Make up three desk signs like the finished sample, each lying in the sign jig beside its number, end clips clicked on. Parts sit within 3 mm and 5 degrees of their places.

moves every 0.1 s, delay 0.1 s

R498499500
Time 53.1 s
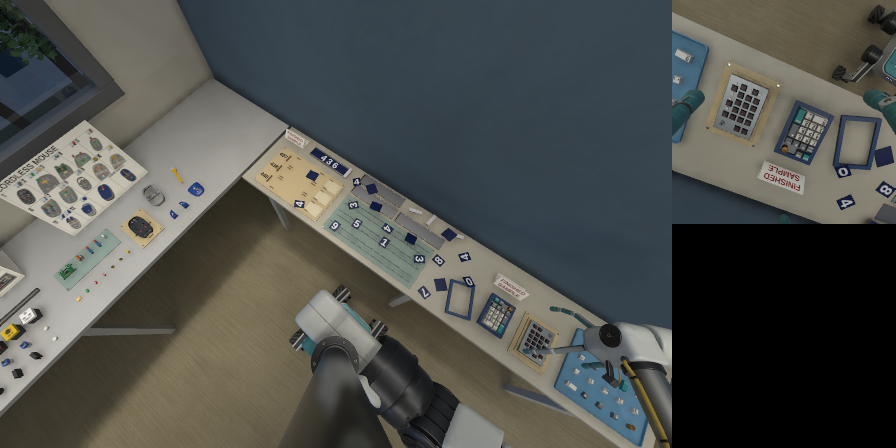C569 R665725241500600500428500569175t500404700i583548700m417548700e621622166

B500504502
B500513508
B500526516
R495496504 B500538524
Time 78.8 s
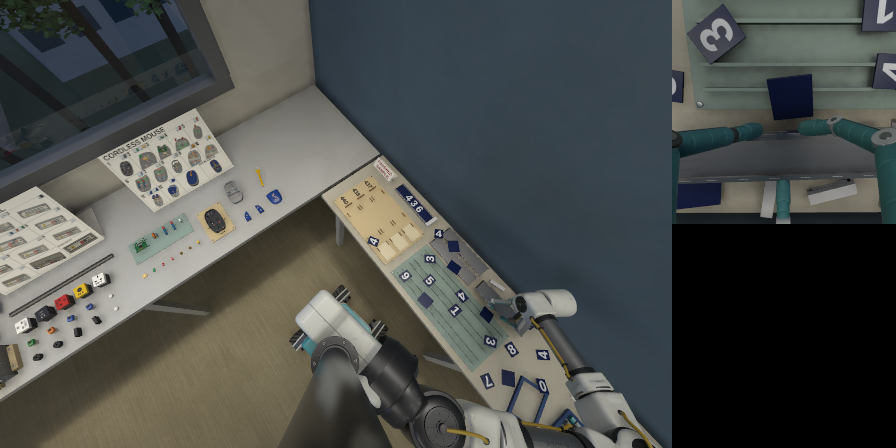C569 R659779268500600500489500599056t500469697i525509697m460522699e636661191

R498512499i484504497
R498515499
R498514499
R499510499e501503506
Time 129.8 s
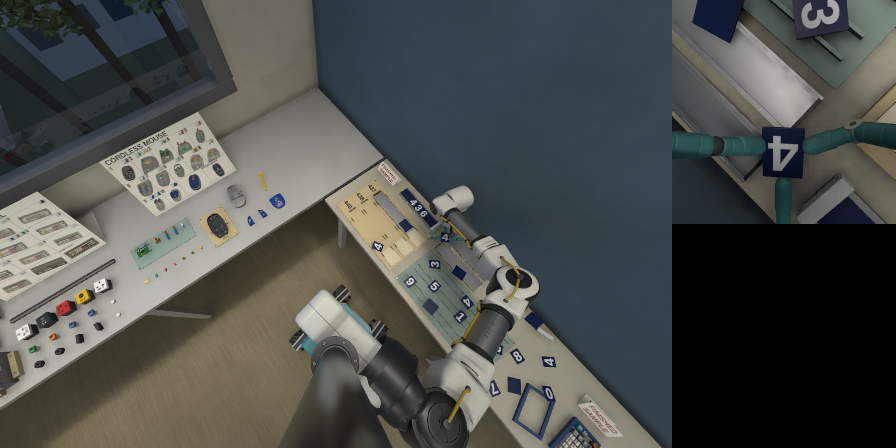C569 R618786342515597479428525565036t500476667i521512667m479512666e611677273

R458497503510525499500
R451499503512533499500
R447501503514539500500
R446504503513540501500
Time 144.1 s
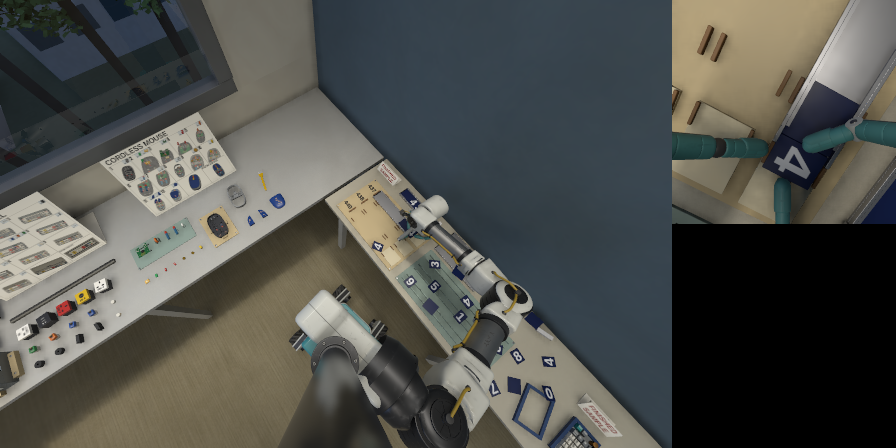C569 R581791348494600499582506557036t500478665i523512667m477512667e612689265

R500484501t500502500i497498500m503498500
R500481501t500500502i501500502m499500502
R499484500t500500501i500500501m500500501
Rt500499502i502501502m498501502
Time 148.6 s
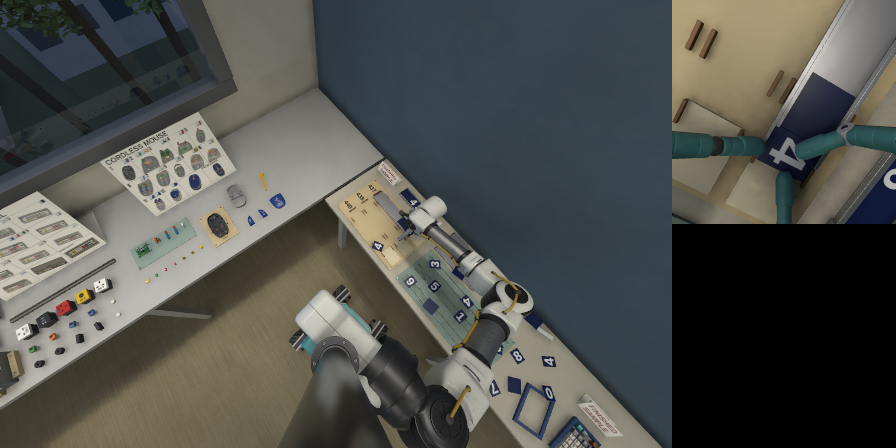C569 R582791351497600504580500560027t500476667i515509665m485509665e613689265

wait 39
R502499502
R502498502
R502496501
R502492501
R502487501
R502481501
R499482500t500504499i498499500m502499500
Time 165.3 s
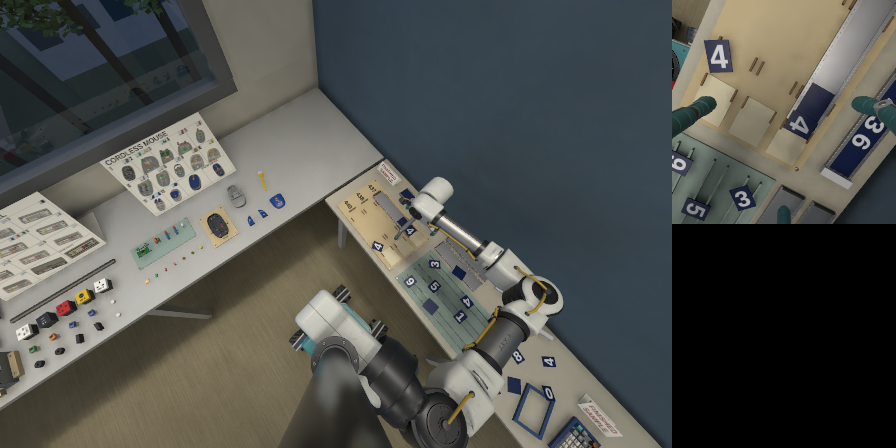C569 R576758346500600500580500560151t500418700i571541700m429541700e618672266

R500506501501500501500t500512500i490494500m510494500
R501506501t500511500i490494500m510494500
R501506501t500512500i490494500m510494500
R500506501t500512500i490494500m510494500
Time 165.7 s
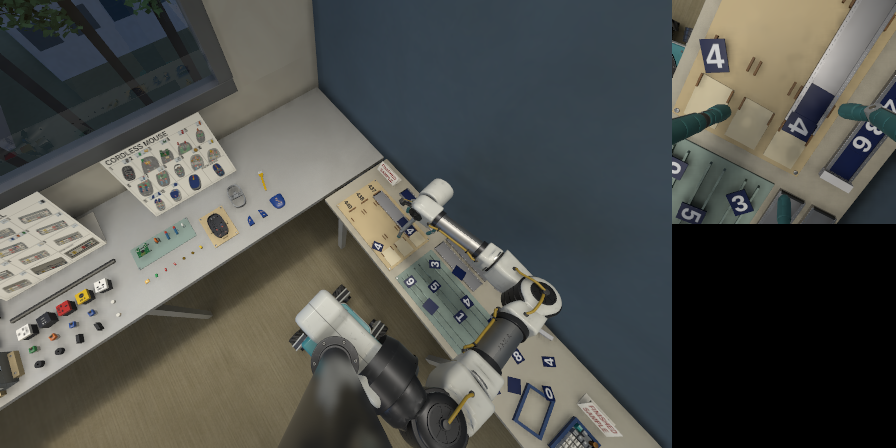C569 R577760347499600501580500560120t500434700i558533700m442534700e618674265

R500506501501500500500t500512500i490494500m510494500
R500507502t500512500i490494500m510494500
R500507501501500501500t500512497i490494500m510494500
R500507501t500512486i490494493m510494493
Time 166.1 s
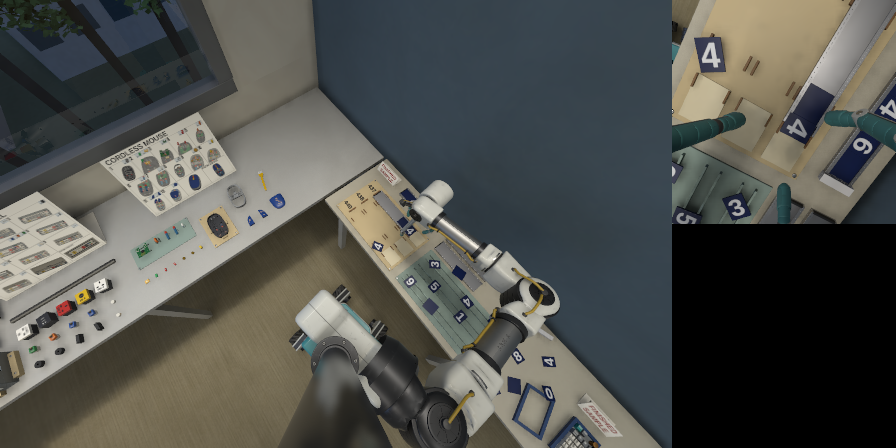C569 R577763347499600501580500560089t500451700i545526700m455526700e618675265

R500506501501500501500t500512475i489494482m510494482
R501506501t500510474i490494472m510494472
R501506501t500504487i496498485m504498485
R500506501501500501500t500502494i498499488m503499488
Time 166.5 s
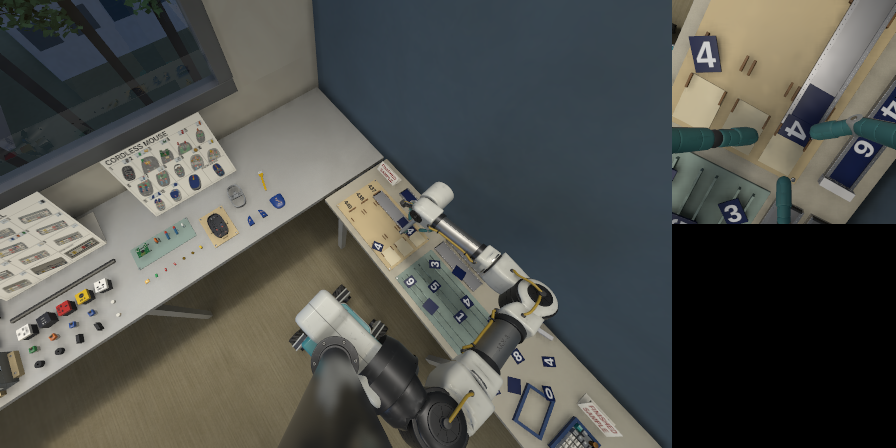C569 R578765348498600502580500560049t500469670i527515675m473516675e618677264

R500506501t500501499i499499500m502499500
R500506501t500504497i495497499m505497499
R501506501501500500500t500499500i500500499m500500499
R500507501t500499499i500500495m499500495
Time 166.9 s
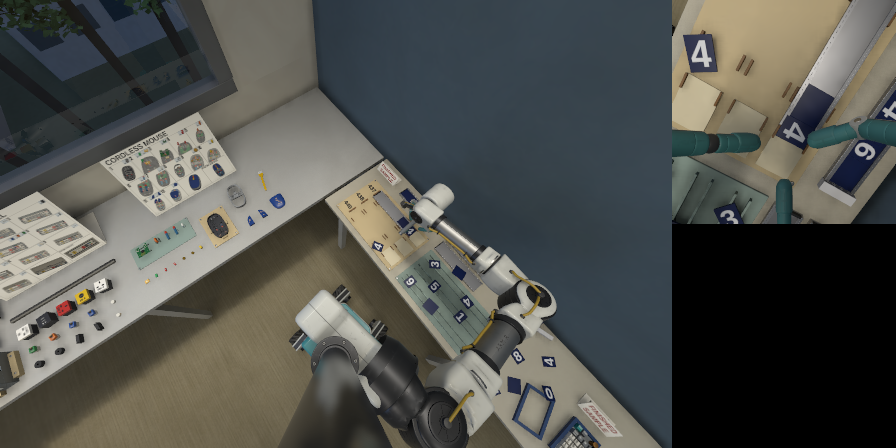C569 R578767348497600503580501560045t500471668i525514672m475515672e618678264

R500507501501500501500t500499500
R500506501
R501506501501500501500
R501506501e500501499
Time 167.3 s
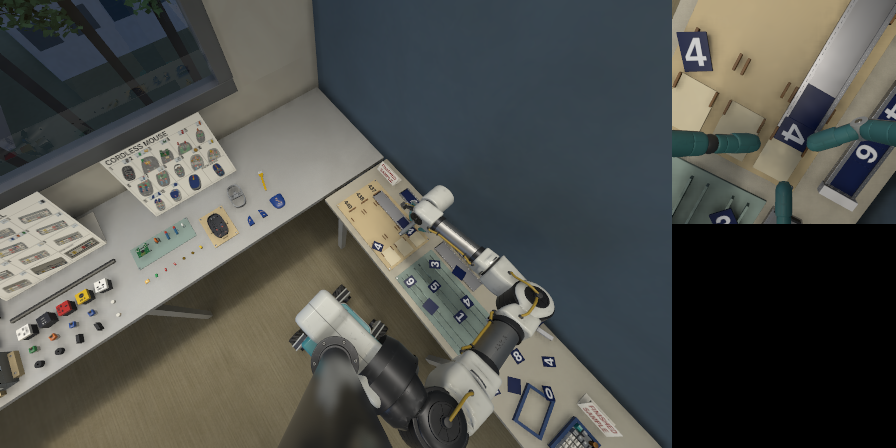C569 R578770349496600504580501560046t500471667i525514667m474515667e618680263

R500506501501500501500
R500506501
R500506502
R500507501501500500500
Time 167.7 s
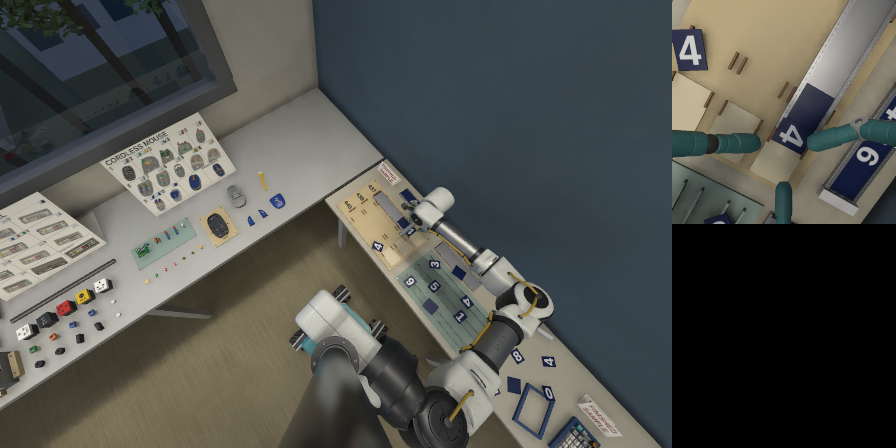C569 R579772349495600505580501560046t500471667i525514667m474515667e618680263

R500506501
R500506501501500501500
R501506501
R501506502501500501500
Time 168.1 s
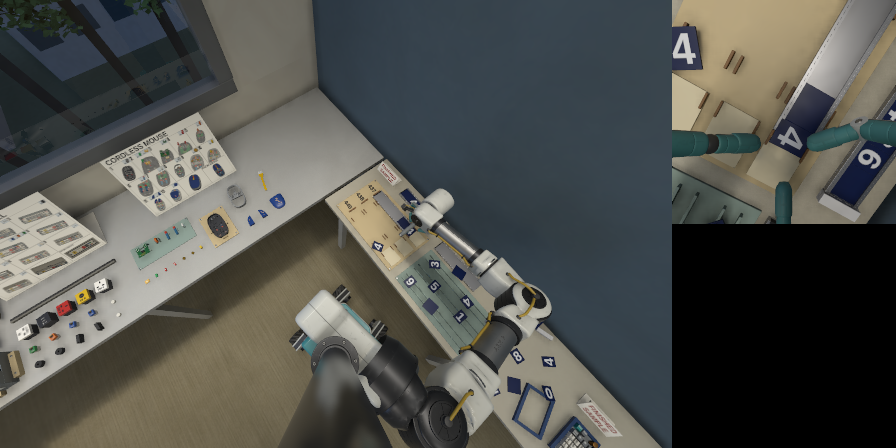C569 R579775350494600506580501560046t500471667i525514667m474515667e618682263

R500506502
R500506501501500500500
R500506501
R500507501501499500500
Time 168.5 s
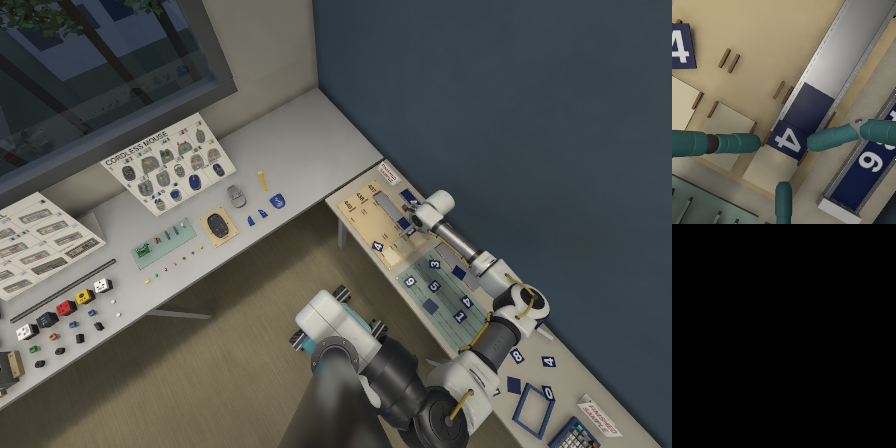C569 R580777350493600506580501560046t500471667i525514667m474515667e617683262

R501507501
R500507501501500501500
R500506501
R500506501
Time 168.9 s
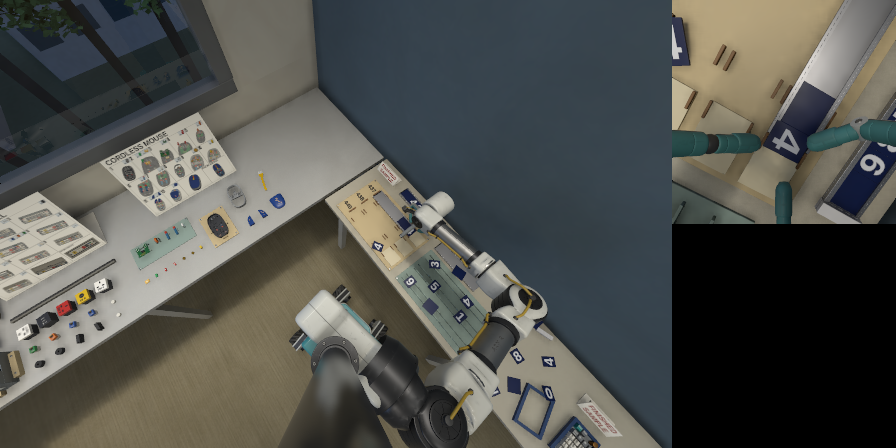C569 R580779351493600507580501560046t500471667i525514667m474515667e617685262

R501506501
R500506501501500500500
R500506501
R500506501
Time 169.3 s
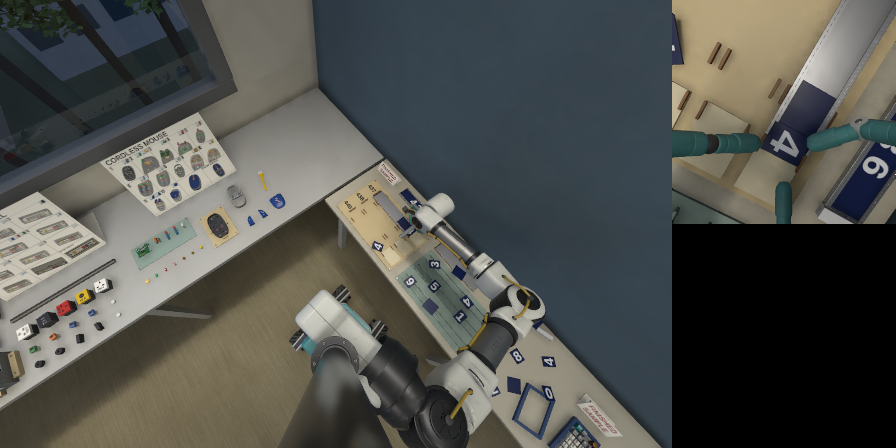C569 R581782351492599508580502560046t500471667i525514667m474515667e616686262

R500505501
R499504501
hold
hold
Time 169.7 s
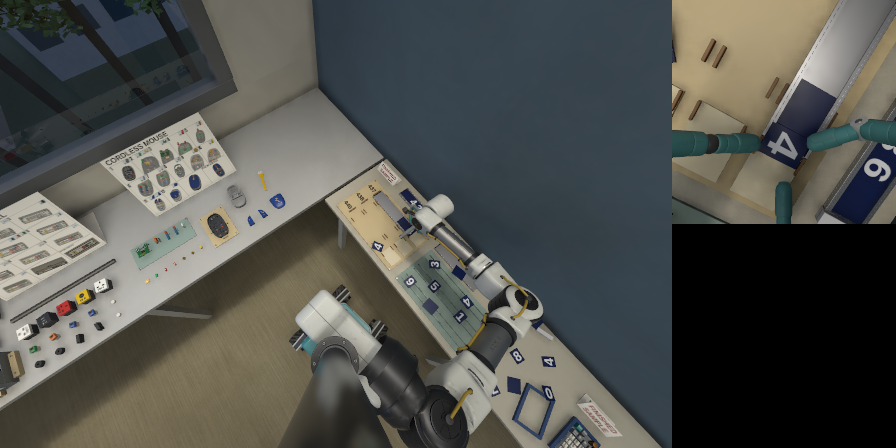C569 R581784351492599508580501560046t500471667i525514667m474515667e616687262

hold
hold
R499507500501499501500
R499513501
R499517501501499501500
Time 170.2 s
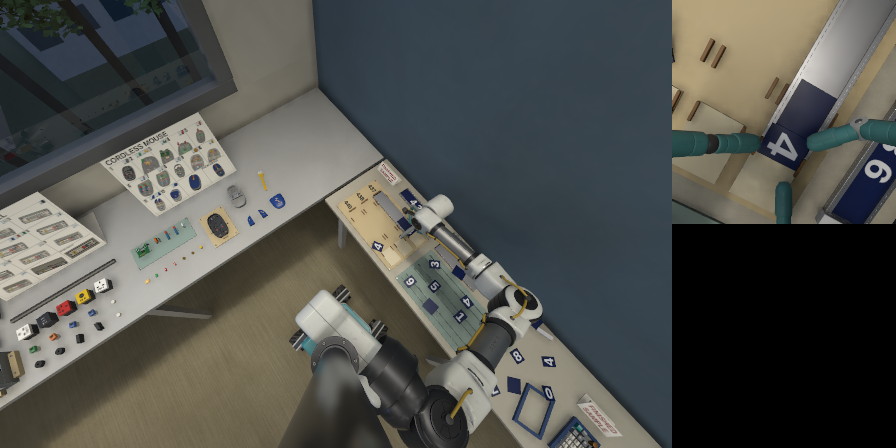C569 R581784352492599509580501560046t500471667i525514667m474515667e616688262

R498514502e496506502
R497509501e498502502
R498505500
hold
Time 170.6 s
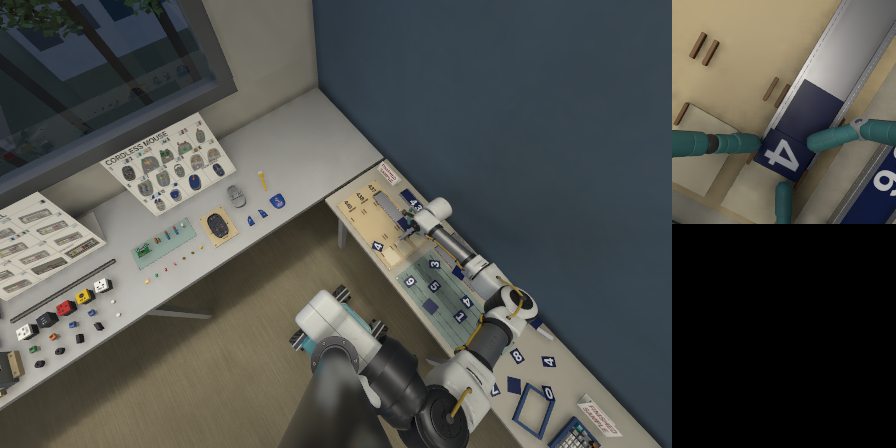C569 R581789352491599509579502561046t500471667i525514667m474515667e615690262

hold
hold
Rt500505500i496498500m504498500
hold
Rt500505500i496498500m504498500
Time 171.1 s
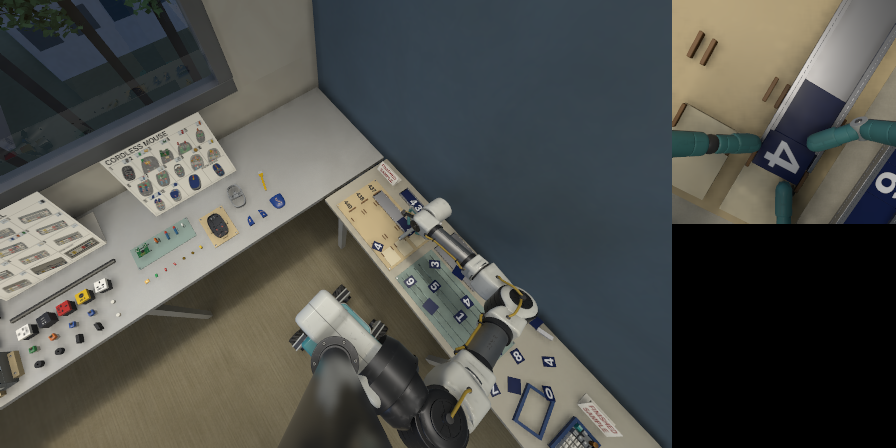C569 R581790352491599509579501561043t500472667i524514667m475514667e615689262

Rt500499500i496498500m504498500
Ri496498500m504498500
Rt500501500i499500500m501500500
Rt500505498i498499498m502499498
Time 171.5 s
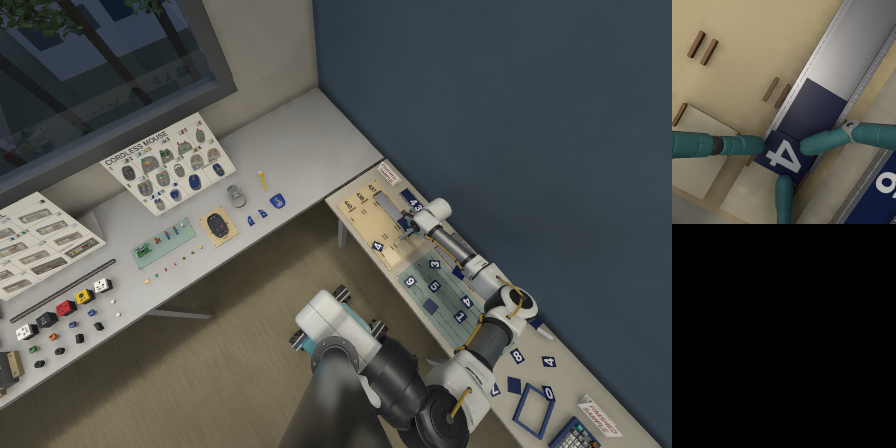C569 R581790352491599509579501561034t500474667i519511667m481511667e615690262

Rt500500501i499499500m501499500
Rt500501499i498498500m502498500
Rt500503498i496498499m504498499
Rt500505497i496498498m504498498
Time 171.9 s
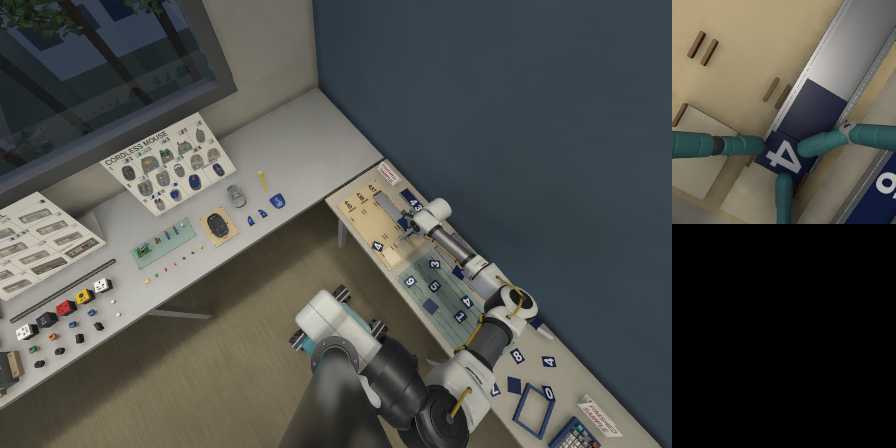C569 R581790352491599509579501561030t500475667i517509667m483510667e615690262

Rt500505498i497498499m503498499
Rt500505499i498499500m502499500
Rm502499500
hold
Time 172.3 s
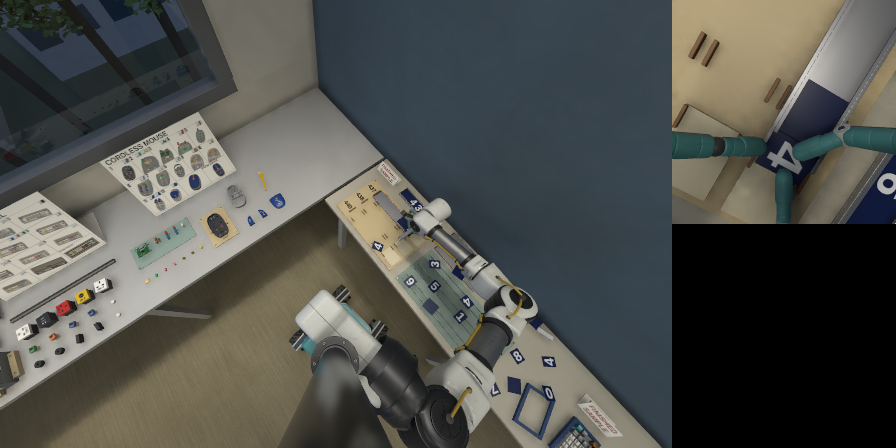C569 R580790352491599509579501561023t500477667i513507665m487508665e615690262

Rt500504500i505503502m495502502
Rt500504500
R501498501t500505501m496502502
R501495501t500506500
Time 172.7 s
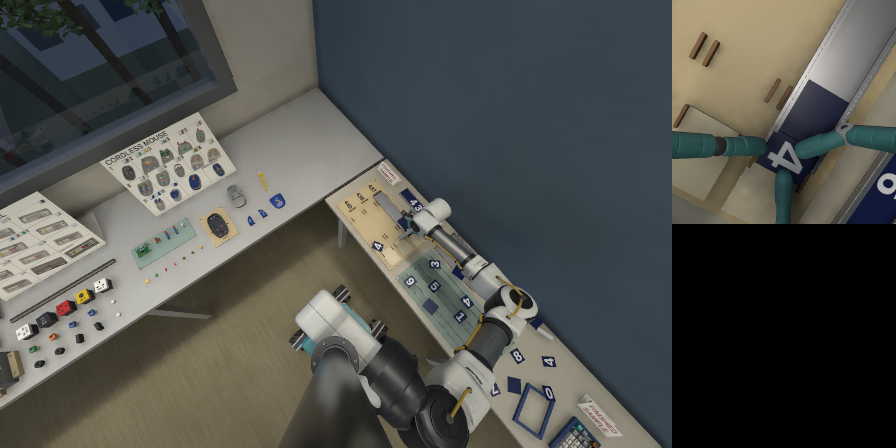C569 R580790352491599509579501561027t500477668i516510667m484509667e615690262

R501492501t500506499
R501487501t500506497
R501482501t500507497
R501481501t500507496
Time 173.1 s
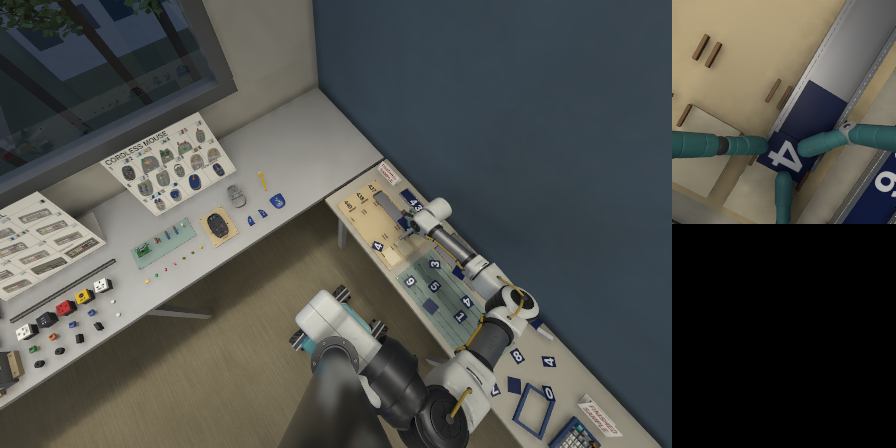C569 R580788352491599509579501561029t500478670i517510667m483510668e615689262

hold
hold
R500497500
hold
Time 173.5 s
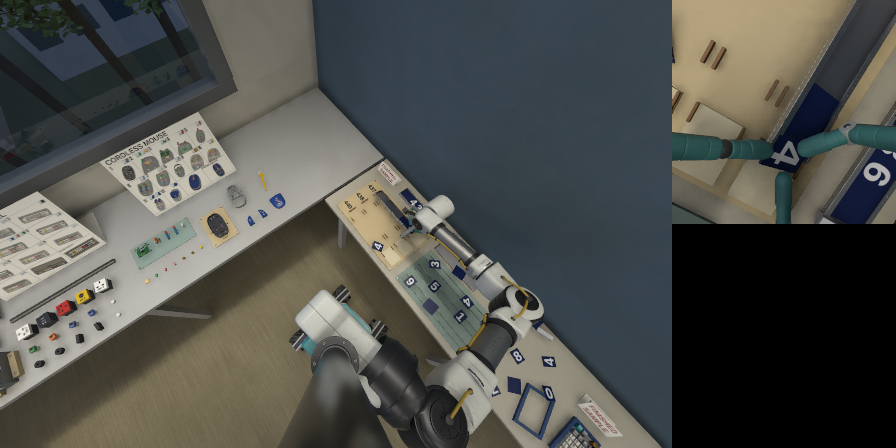C569 R581784352491599509579501561025t500483667i517510667m483510668e616687261

Rt500501499
R500500499500500499500
R504502495498502494500t500498501
R508504490496504488500t500497502
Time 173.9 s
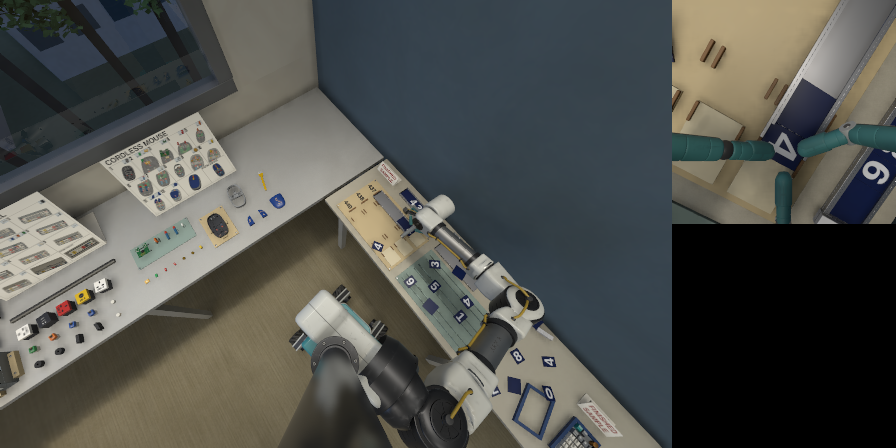C569 R581784352491599509579501561024t500484666i517510667m483510668e616687261

R511507487493507481500t500497501
R513509486492509477500
R513510486493509477500t500499500
R512509488495507481500e487500515
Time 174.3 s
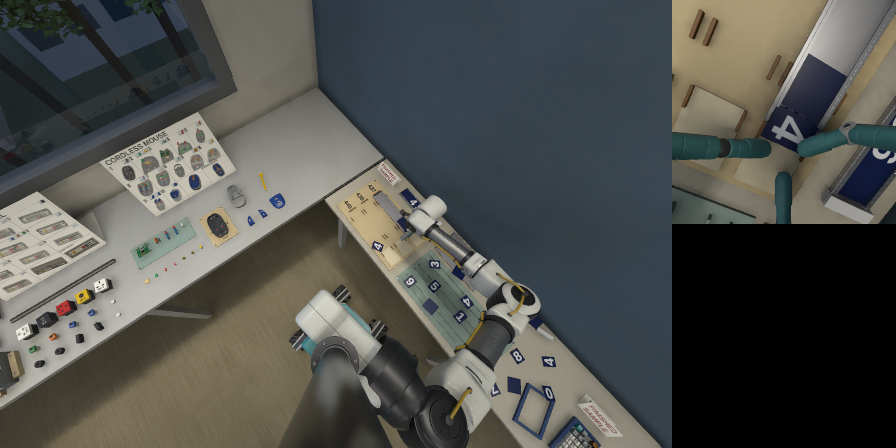C569 R585786348508600503582492556027t500481667i517510667m483510668e614686265

R508506491497504487500
R504502496499502493500
hold
hold
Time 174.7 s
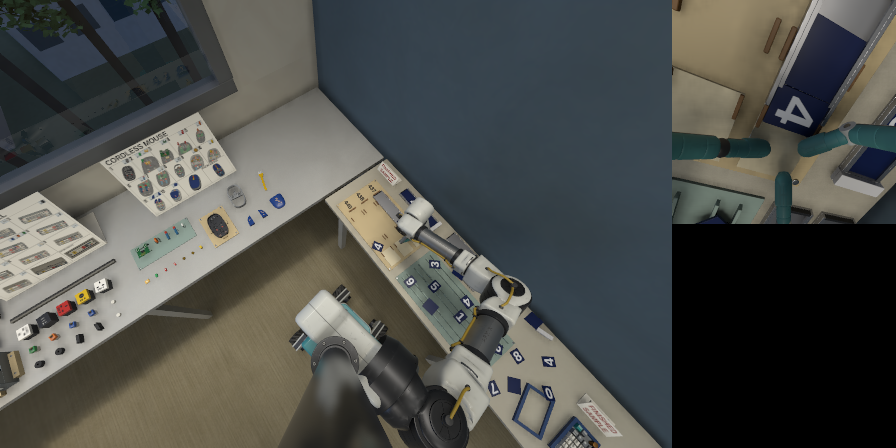C569 R590789344525597498583480552027t500480667i517510667m483510668e611687268

hold
hold
Rt500497500i503501500m497502500
Rt500491500i507504500m493505500
Rt500491500i507504500m493505500
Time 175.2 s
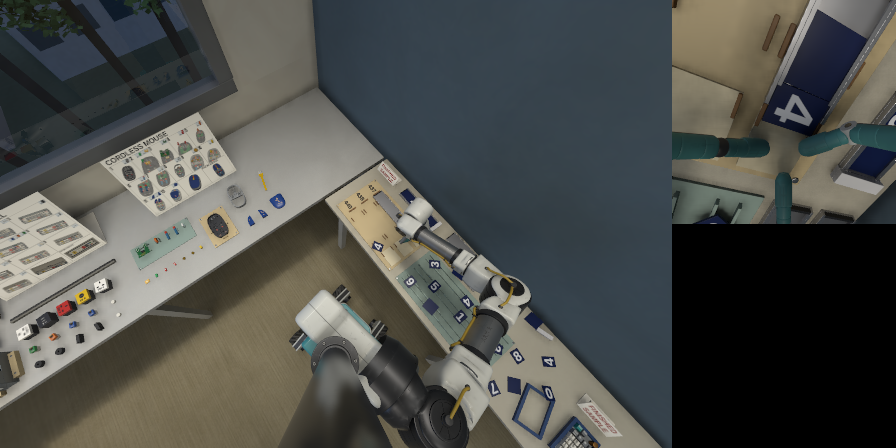C569 R591789344525597498583479551031t500478667i519511667m481511668e611687269

Ri505503500m495503500
hold
hold
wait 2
R492495506502497509500
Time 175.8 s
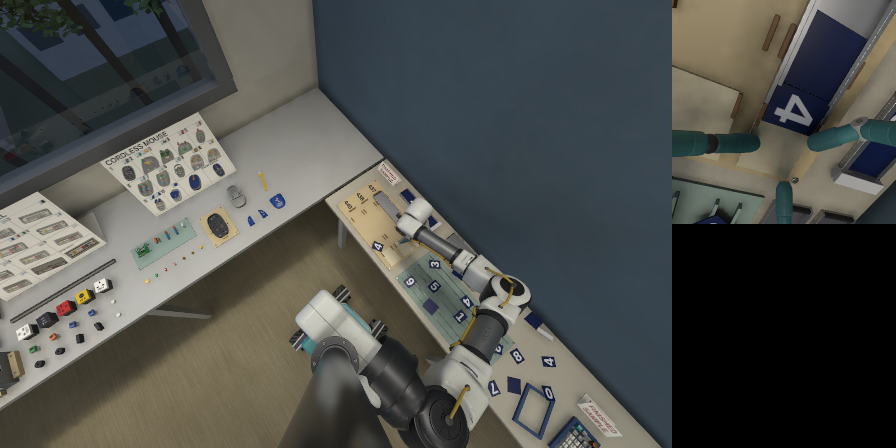C569 R590789344525597498583479551046t500470667i526515667m474515668e611687269

R485490512504494517500
R479487518506491524500
R478488519507490525500
R483492515505492519500
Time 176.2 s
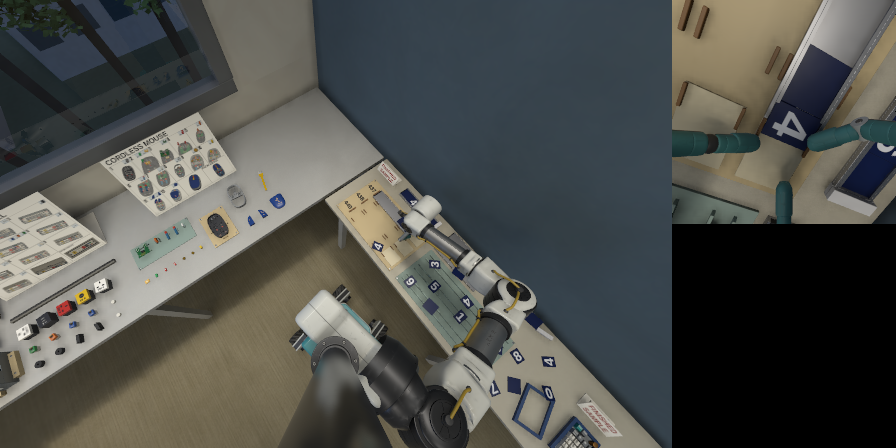C569 R585786348508600503582492556046t500470667i526515667m474515668e613686266

R490495509
R495498504501498505500
hold
hold
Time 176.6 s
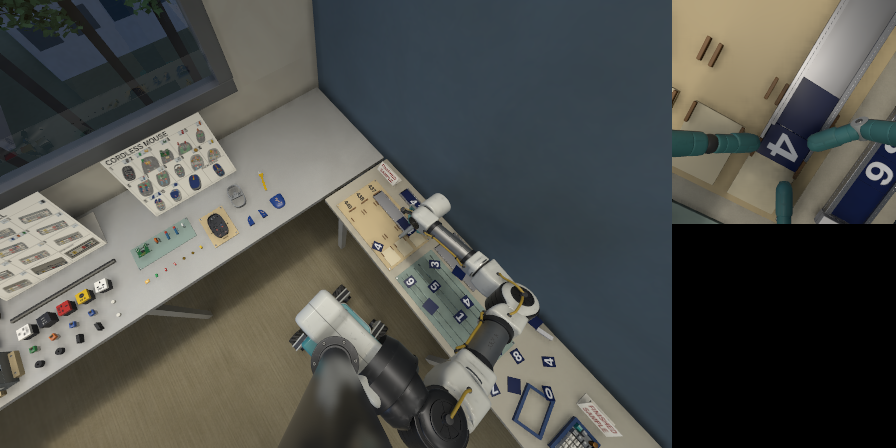C569 R581785352495600506580500561046t500470667i526515667m474515668e614687264

hold
R495505497498500500500
R492511494497500500500
R491514494497500500500
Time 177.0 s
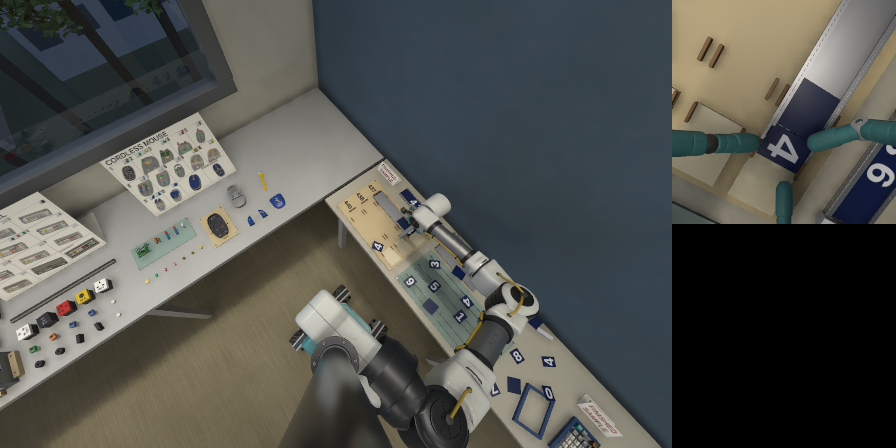C569 R580786351494600506579501561046t500470667i526515667m474515668e614687264

R494512497
R497508499499500500500
R498505500t500503500i498499500m503498500
R498503500t500505500i496498500m504497500
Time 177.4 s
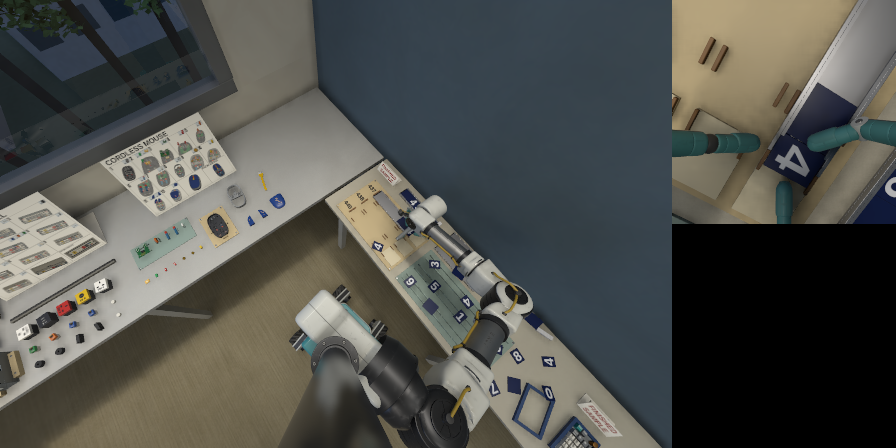C569 R579790350494600503579503561046t500470667i525515667m475515668e612690265

Rt500505500i496498500m505497500e500498502
R499501500t500505500i496498500m505498500
Rt500501500i499499500m501499499
Rt500503499i496497499m504498498
